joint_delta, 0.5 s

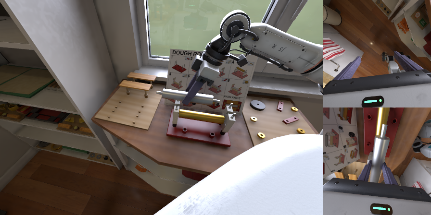R joints 73 79 -56 118 -83 88 -8, 418 -316 1044, 22 23 -95, -74 68 -1, 39. L joints 138 73 -124 119 108 -95 51, 360 339 1063, 0 0 -100, 13 -99 0, 128. Torso joints 391. Head -30 45. Camera 141 -41 1363, 61 -35 -71, -50 -87 0

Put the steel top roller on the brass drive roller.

R443671478533557412362490 L500500500500499500500500 E501500
